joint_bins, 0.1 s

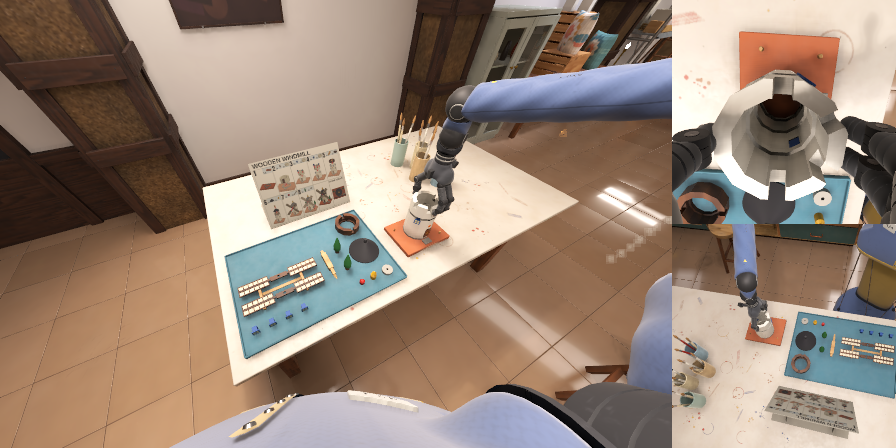R joints 111 49 -124 99 -70 11 -66, 780 -398 199, 0 0 -100, -92 -40 0, 104, tips 0 -67 177, 15 59 178, -15 59 178. Torso joints 729. Base. Head -3 47. Camera 137 -11 784, 68 -3 -74, -5 -100 0

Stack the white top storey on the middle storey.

127 128 128 128 128 128 128 150 128 128 128 128 128 128 128 128 128 128 128 128 128 128 128
